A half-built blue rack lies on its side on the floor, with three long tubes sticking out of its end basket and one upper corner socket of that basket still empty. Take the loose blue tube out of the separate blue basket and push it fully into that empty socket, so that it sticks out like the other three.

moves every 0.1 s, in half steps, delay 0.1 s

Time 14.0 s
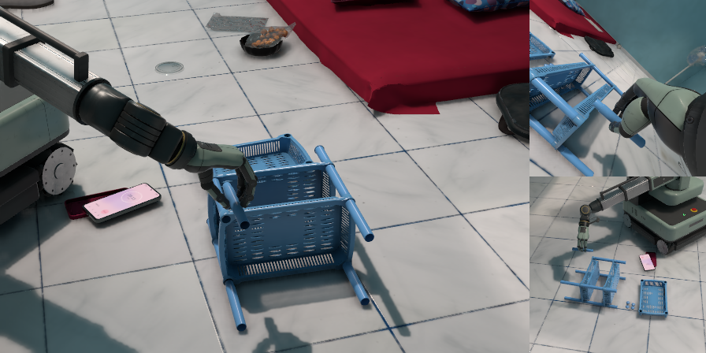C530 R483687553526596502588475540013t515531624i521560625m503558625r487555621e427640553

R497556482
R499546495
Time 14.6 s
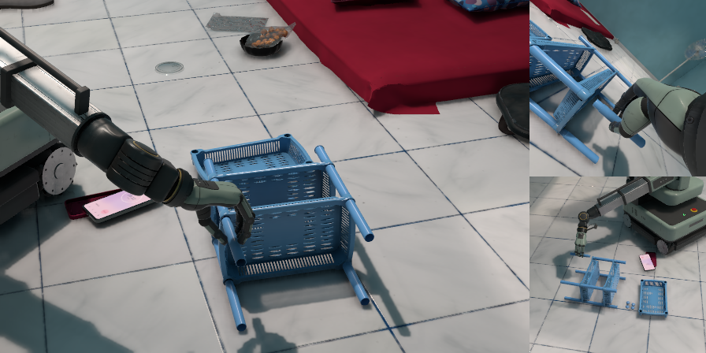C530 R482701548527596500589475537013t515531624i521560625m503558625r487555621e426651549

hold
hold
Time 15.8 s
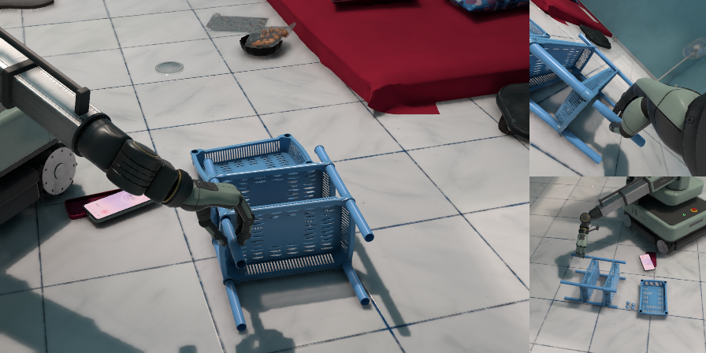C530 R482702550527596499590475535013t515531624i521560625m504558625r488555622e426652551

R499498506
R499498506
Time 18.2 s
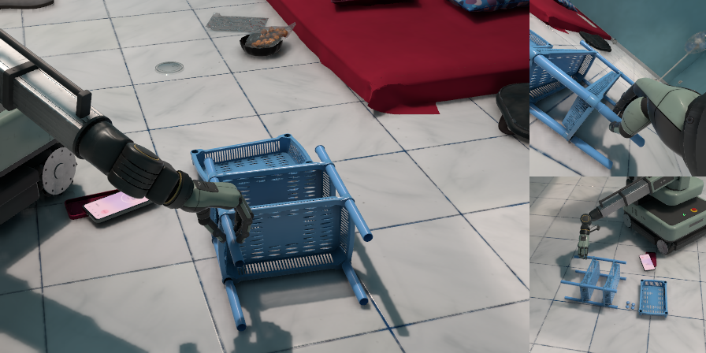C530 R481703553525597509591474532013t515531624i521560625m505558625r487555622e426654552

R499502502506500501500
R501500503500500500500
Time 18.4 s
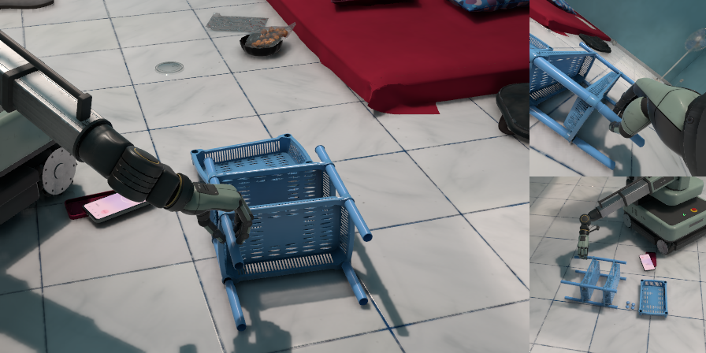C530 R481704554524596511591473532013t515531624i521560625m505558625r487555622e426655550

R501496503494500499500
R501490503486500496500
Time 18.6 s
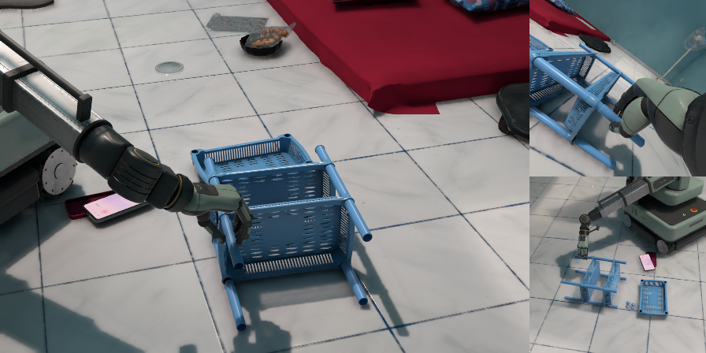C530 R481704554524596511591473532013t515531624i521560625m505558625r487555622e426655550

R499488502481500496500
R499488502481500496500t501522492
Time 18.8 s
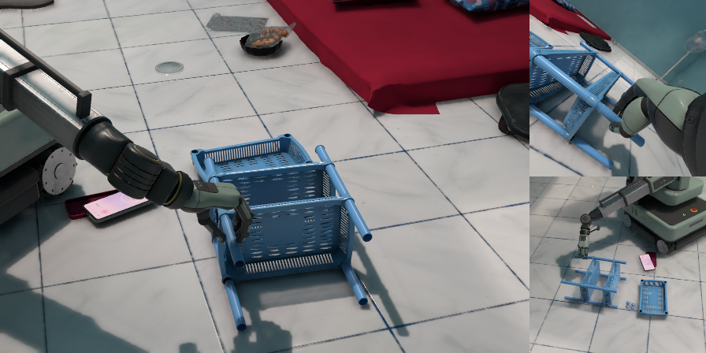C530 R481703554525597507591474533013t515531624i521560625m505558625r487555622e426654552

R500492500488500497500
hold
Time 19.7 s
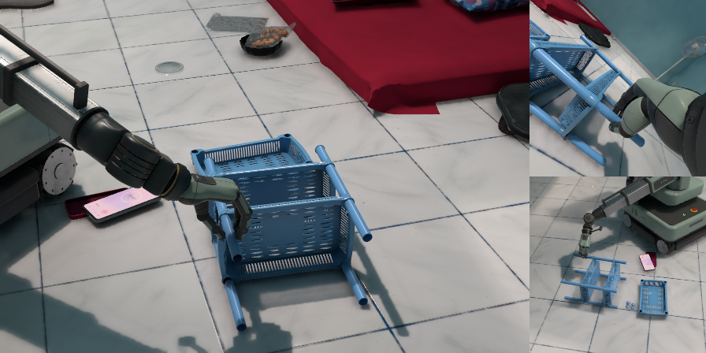C530 R481702553527596497591475533013t515531624i521560625m505558625r487555622e424652557

hold
R500500504506500501500
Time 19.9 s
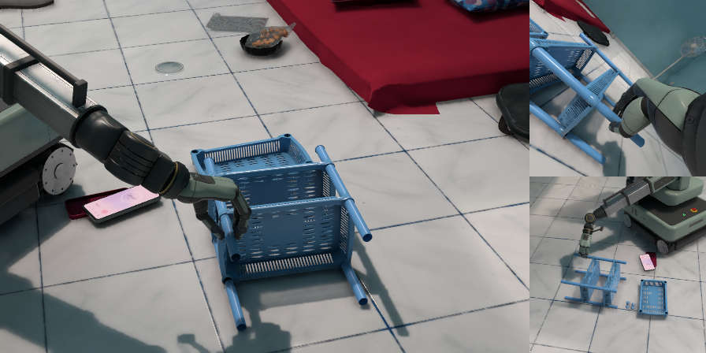C530 R481702554527596495592476532013t515531624i521560625m505558625r487555622e423652558

R501504503512500503500
R500506500517500503500
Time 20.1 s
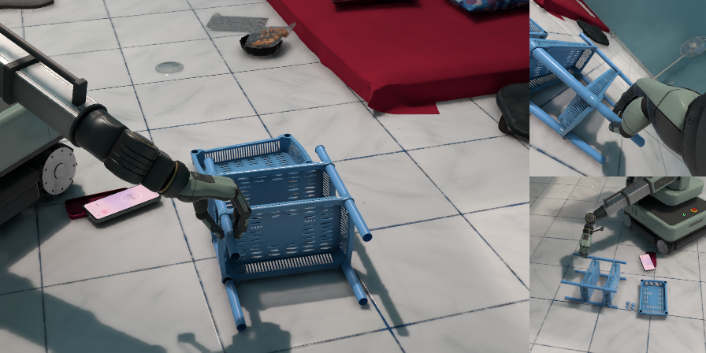C530 R480702554527596496592476531013t515531624i521560625m505558625r487555622e423652558

R501506498517500503500
R500506500514500504500
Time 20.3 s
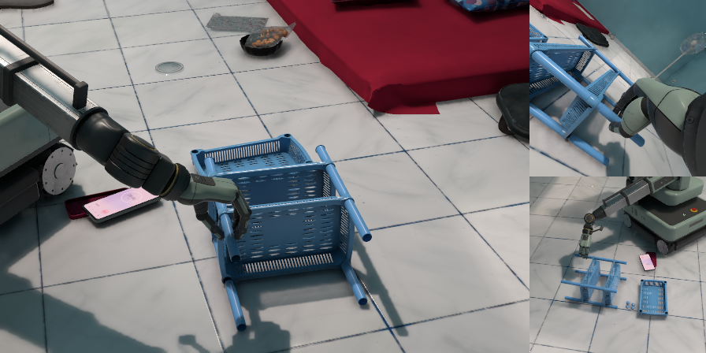C530 R480702554526597501592475530013t515531624i521560625m505558625r487555622e424653556

R500506500511500502500
R499506502
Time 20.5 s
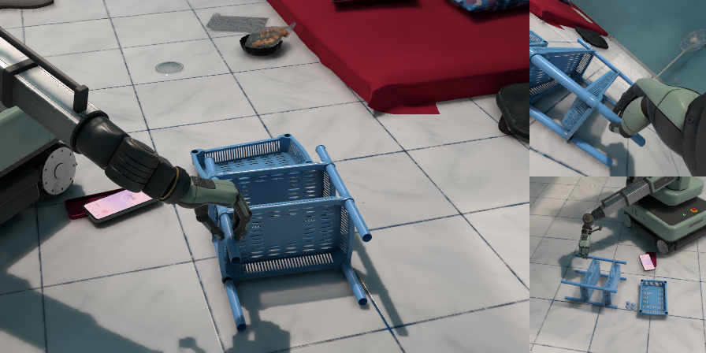C530 R480703554525597505592474529013t515531624i521560625m505558625r487555622e424653554

R501504503502500501500
R500502504493500500500
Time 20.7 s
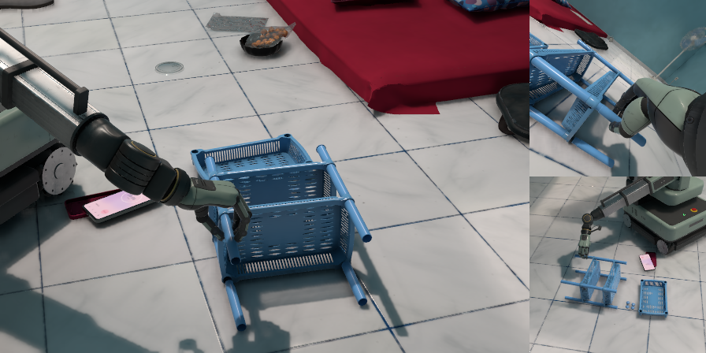C530 R480703554525596507592474528013t515531624i521560625m505558625r487555622e424654554

R500498504485500498500
R498494503481500496500
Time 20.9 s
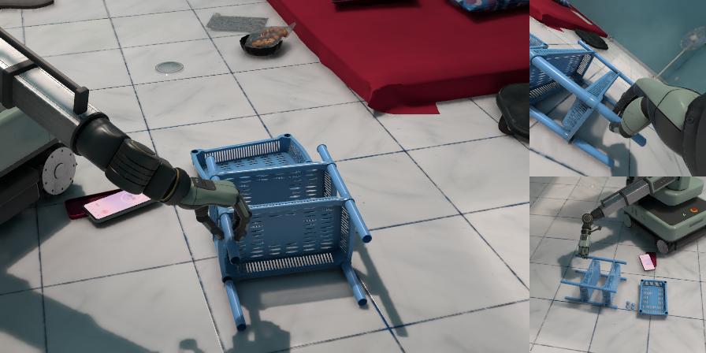C530 R480703554525597506592474529013t515531624i521559625m505558625r487555622e424653554

R499494502483500497500
R500496500489500498500
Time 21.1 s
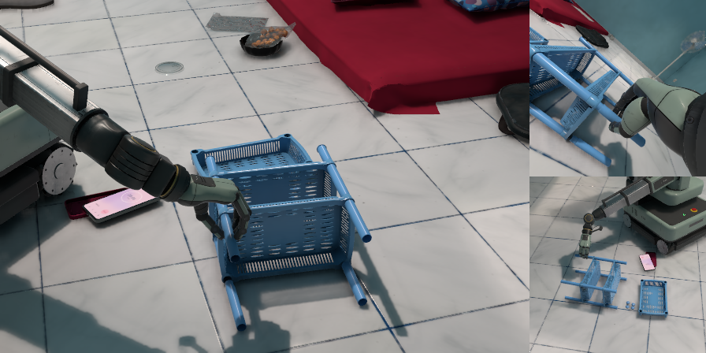C530 R480702555526597501592475530013t515531624i521560625m505558625r487555622e424653557

R502496501494500499500
hold
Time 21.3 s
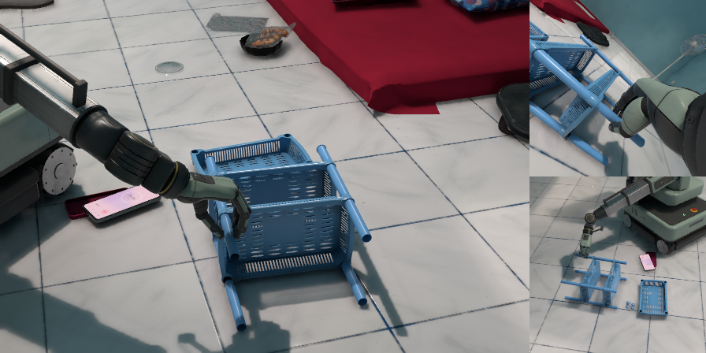C530 R480702554527596497592476531013t515531624i521560625m505558625r487555622e423652558

hold
R500498500
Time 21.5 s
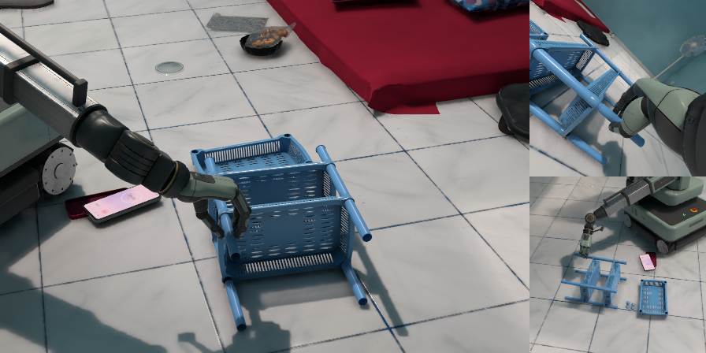C530 R481702554527596496592476531013t515531624i521560625m505558625r487555622e423652558

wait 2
Rt501511497i500493498m500497499r500498499
Rt500499500i500499500m500499500r500499500
Ri500501500m500501500r500501500
hold
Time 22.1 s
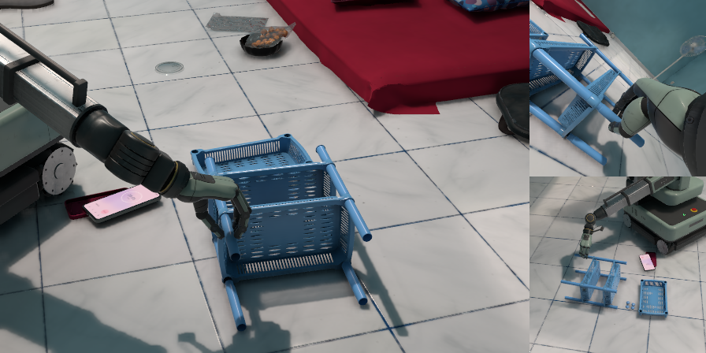C530 R481702554527596496592475531015t516530624i521560626m505559625r487555622e423652558

Rt500500499i500501500m500501500r500502500
Rt500499500i500501500m500501500r500502500
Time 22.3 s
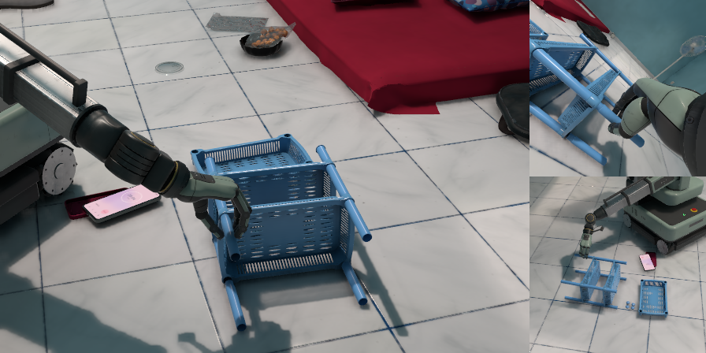C530 R481702554527596496592475531017t516529624i521561626m505560625r487557622e423652558

Rt500496500i500505500m500505500r500505500
Rt499493500i500508500m500510500r500508499
Rt500492500i500509500m500511500r500513500
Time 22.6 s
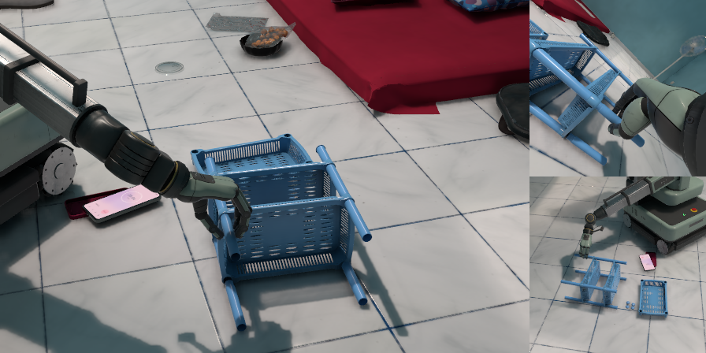C530 R481702554527596496592475531020t516527624i521563626m504561625r487559622e423652558

Rt500496500r500512500
Ri500503500
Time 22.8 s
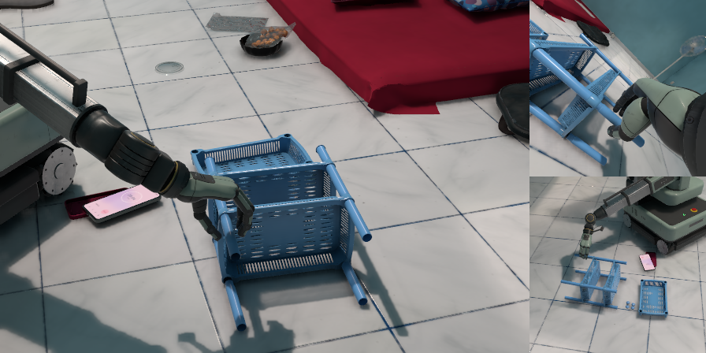C530 R481702554527596496592475531032t515522624i521569626m504569625r487566621e423652558

hold
hold
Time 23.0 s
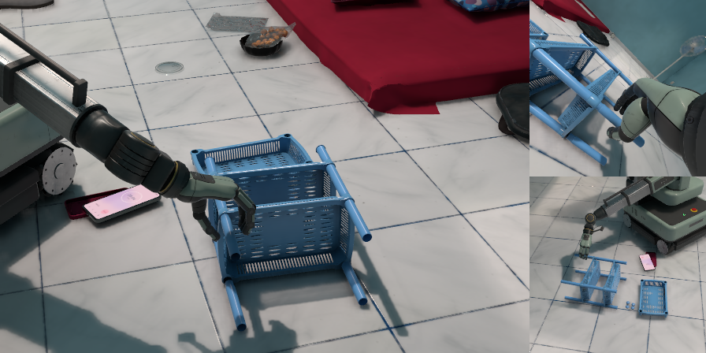C530 R481702554527596496592475531036t515521624i521572626m504572625r487573622e423652558

R500496500
hold
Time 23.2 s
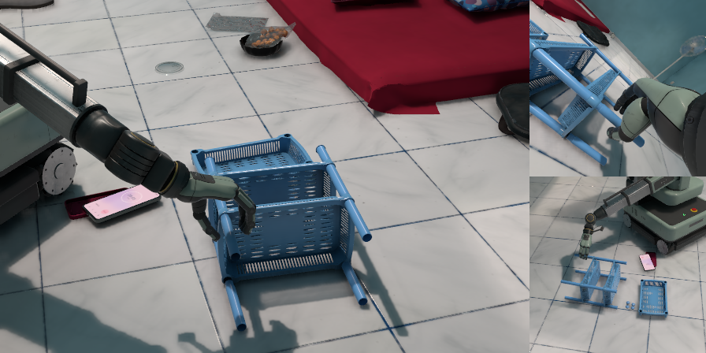C530 R481702554527596496592475531037t515521624i521572626m504572625r487573622e423652558

hold
R500494500
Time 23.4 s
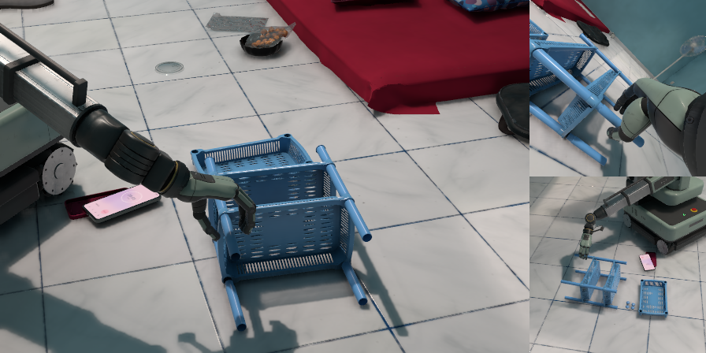C530 R481702554527596496592475531037t515521624i521572626m504572625r487573622e423652558

R499488502
R499482502500504500500
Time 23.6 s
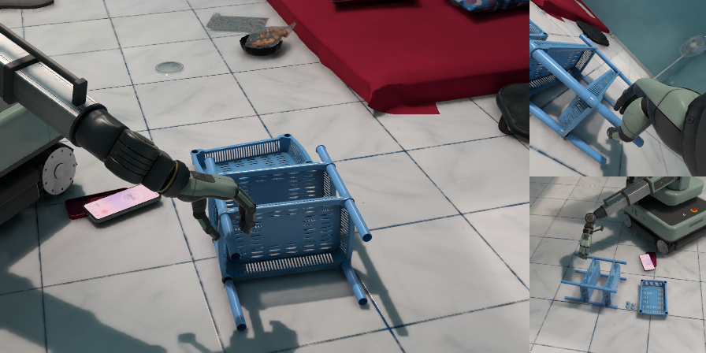C530 R481701554527596496592475531037t515521624i521572626m504572625r487573622e423652558

R501478503501512503500
R502478501501528505500
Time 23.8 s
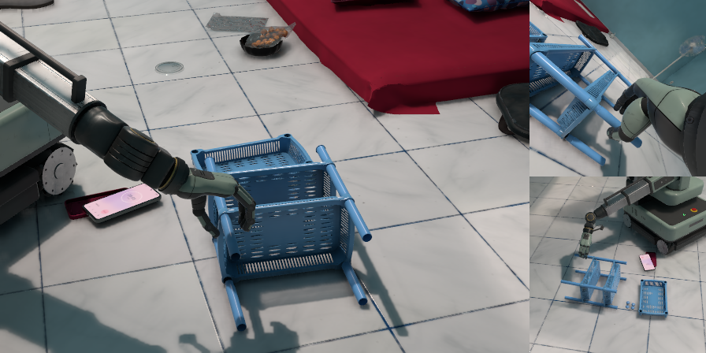C530 R480700554527596496592475530037t515521624i521572626m504572625r487573622e423650559

R502482501503548511500
R503484502504564514500
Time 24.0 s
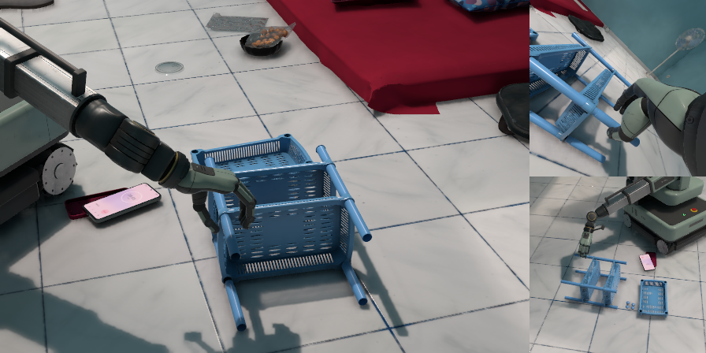C530 R480698554524597494595477521037t515521624i521572626m504572625r487573622e423648561

R506486501504572514500
R506486501504574514500
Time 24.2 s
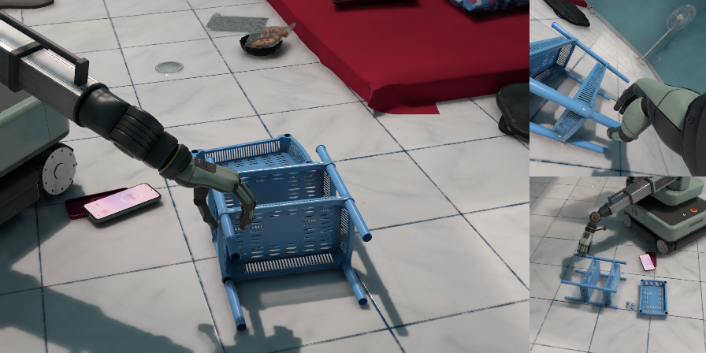C530 R480697554518598491598482500037t515521624i521572626m504572625r487573622e423646566

R507488500506574513500
R507488500507574511500
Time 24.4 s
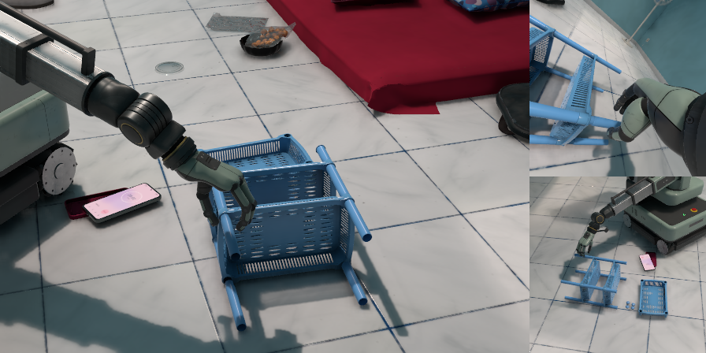C530 R481696554511599490597487477037t515521624i521572626m504572625r487573622e426644573

R506490497508574510500
R505490496509574508500
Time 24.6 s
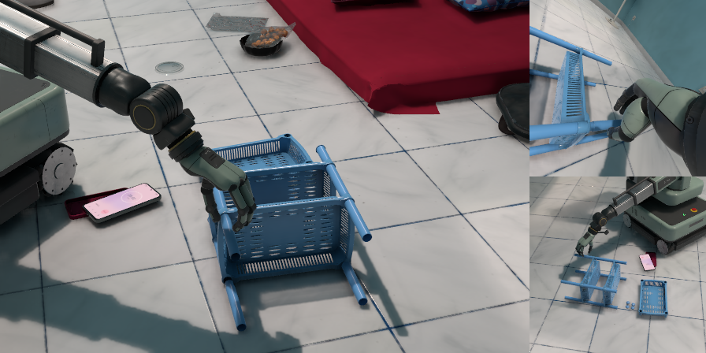C530 R481696554506599491589491456037t515521624i521572626m504572625r487573622e429642578

R506490494511574509500
R506492494512574507500
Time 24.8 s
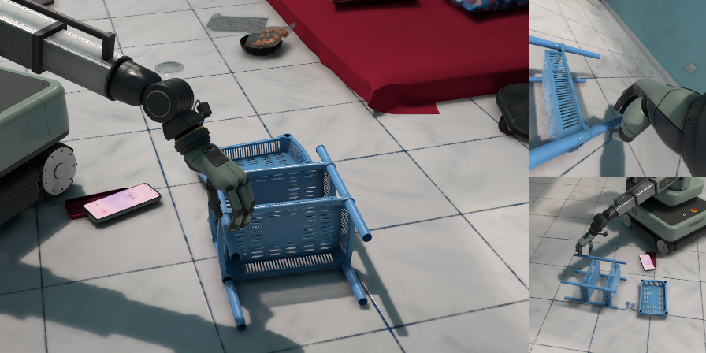C530 R481695554502600494577495437037t515521624i521572626m504572625r487573622e433640582

R508492495513574505500
R506494494513570505500
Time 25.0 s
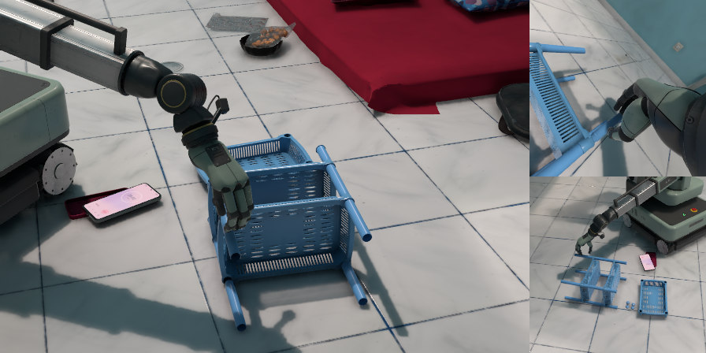C530 R482694554499600498561499421037t515521624i521572626m504572625r487573622e439639584

R508494495512564503500
R506496494511552502500
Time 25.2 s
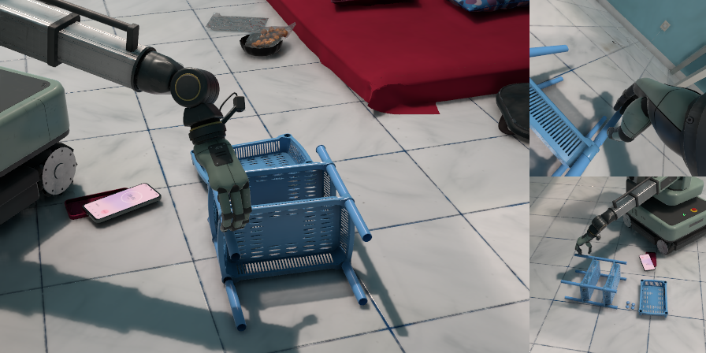C530 R482694553498600503542504409037t515521624i521572626m504572625r487573622e444638585

R505496496506540501500
R505498496504526500500
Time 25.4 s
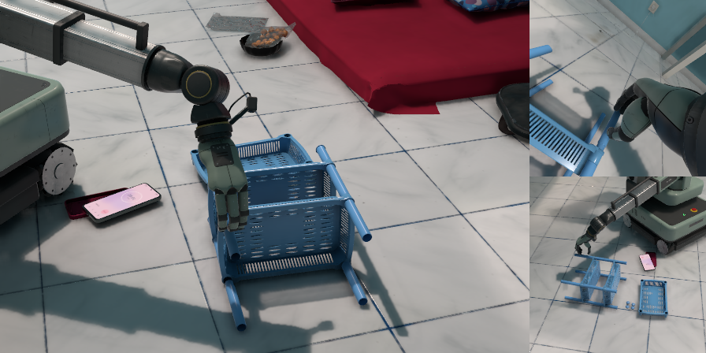C530 R483694553499600507527507404037t515521624i521572626m504572625r487573622e449637585

hold
hold
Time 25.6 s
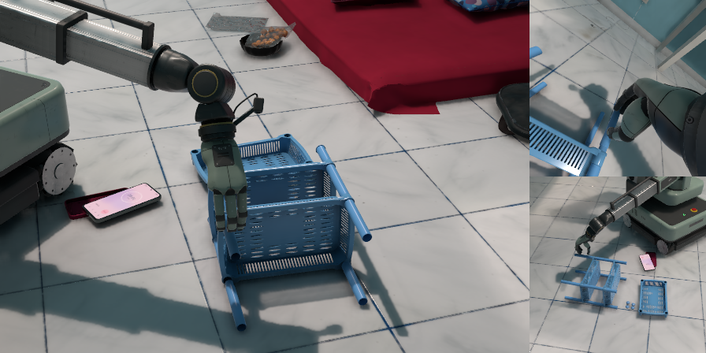C530 R483694553499600508520508402037t515521624i521572626m504572625r487573622e451637584

hold
Ri500501500
Rt500494501i500510500m499504500
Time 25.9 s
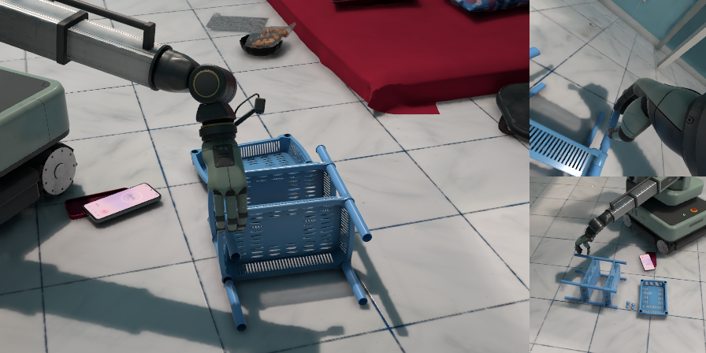C530 R483694553499600508519508402037t515521624i521572626m504572625r487573622e452637584

Rt498476500i500526497m499519499r500510500
Rt498460494i500543489m500537494r500525499
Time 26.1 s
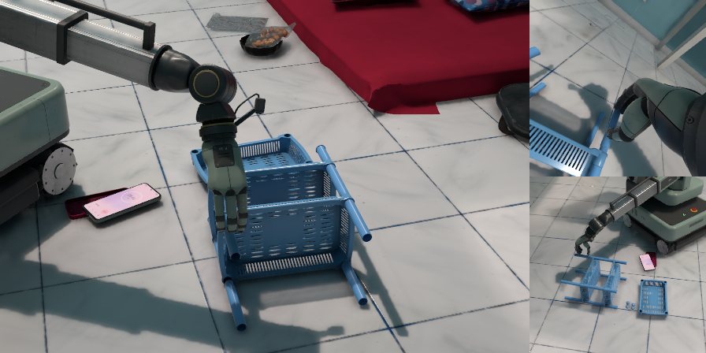C530 R483694553499600508519508402045t515517625i521579626m504575625r487574622e452637584

Rt500453483i500540485m500543488r500543490
Rt500468484i500530484m500535485r500540486
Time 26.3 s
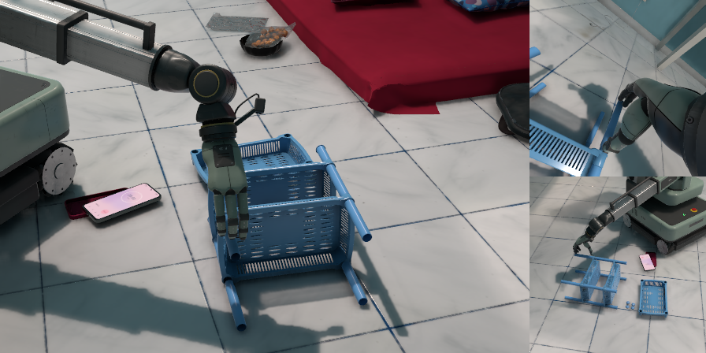C530 R483694553499600508519508402096t514489622i521608619m504601622r487592621e452637584

Rt500483488r501526488
Rt501493493i500506496m500510494r500512493
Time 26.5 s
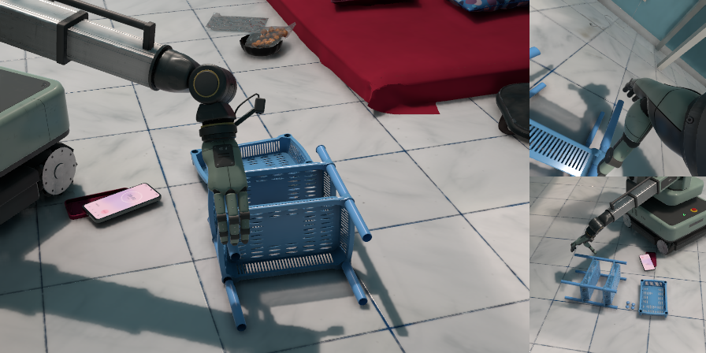C530 R483694553499600508519508402096t514468611i521626609m504624612r487620611e452637584

Rr500508495
hold
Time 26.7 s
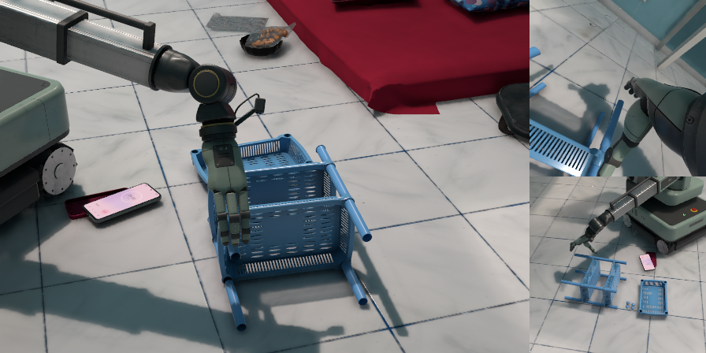C530 R483694553499600508519508402096t515464607i521630607m504629609r488627607e452637584

R500504500
R499512497499502502500
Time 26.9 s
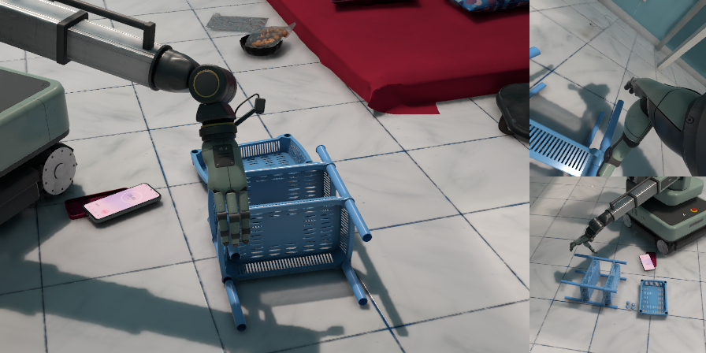C530 R483694553499600508519508402096t515464606i521630607m504630609r487631605e452637584

R499522497
R501528498
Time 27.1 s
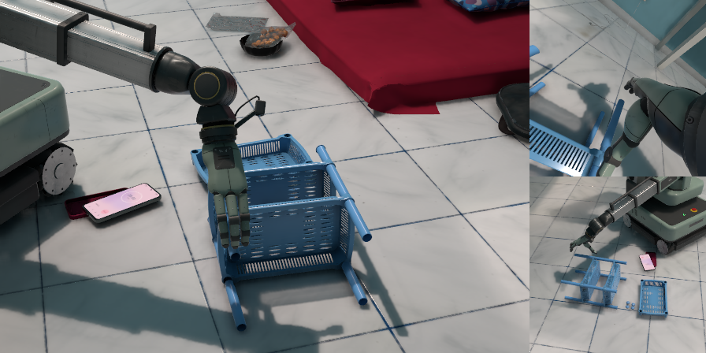C530 R483695552499600508519508402096t515464606i521630607m504630609r487631605e452637584

R500530500
R500528500
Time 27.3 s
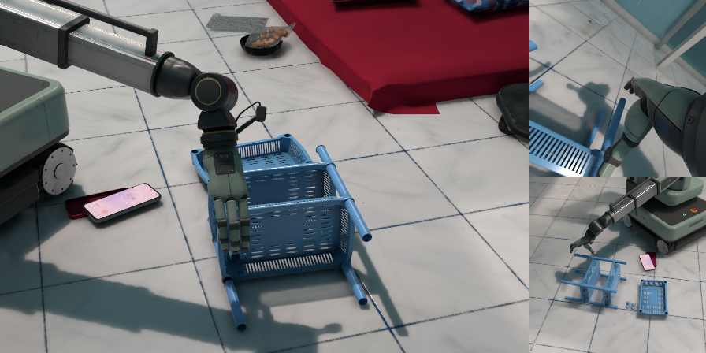C530 R483698552499600508518508402096t515464606i521630607m504630609r487631605e452640584

R500522500
R500514500
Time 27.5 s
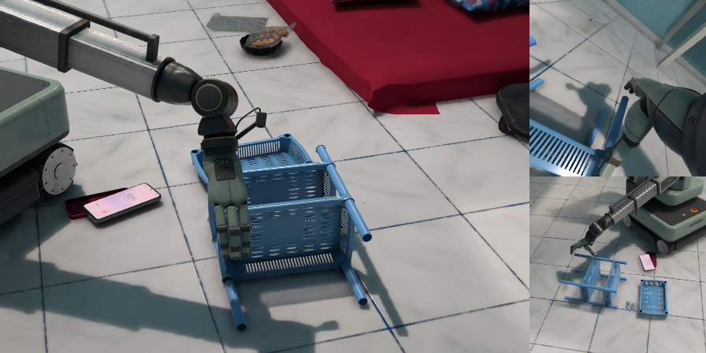C530 R483701552499600508518508402096t515464606i521630607m504630609r487631605e453642584

R500508500
hold
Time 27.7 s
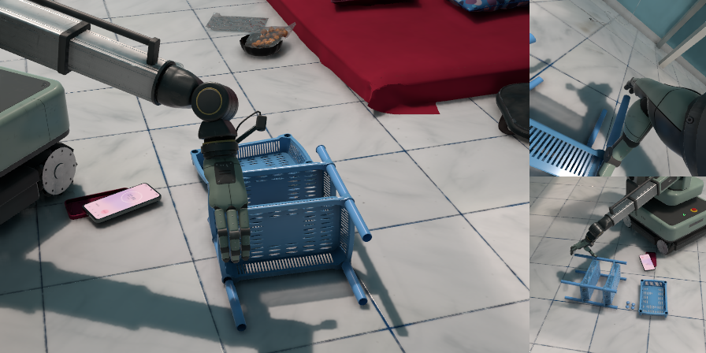C530 R483702552499600508518508402096t515464606i521630607m504630609r487631605e453644584

hold
hold
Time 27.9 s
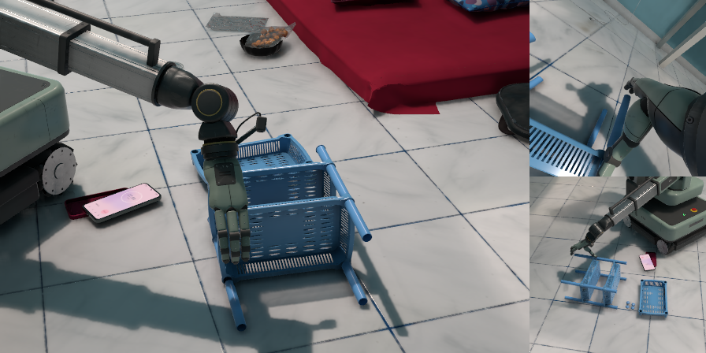C530 R483703552499600508518508402096t515464606i521630607m504630609r487631605e453644584

R499498502t500501502i500499502m500498502r500497502
R499496502498500499500t500505505i500495505m500494505r500494505
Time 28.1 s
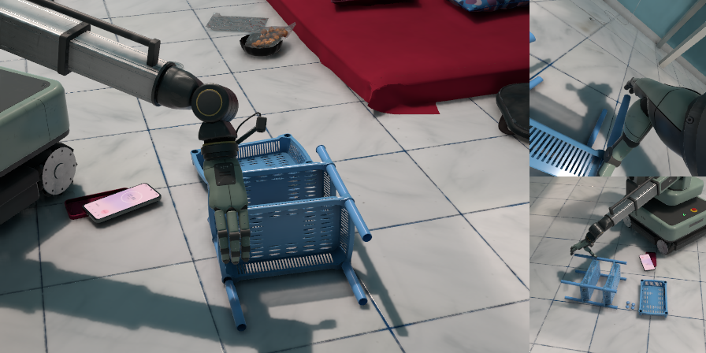C530 R483703552499600508518508402096t515464606i521630607m504630609r487631605e453644584

Rt500508507i500492507m500491507r500491507
R501496503t500510508i500490508m500490508r500490508
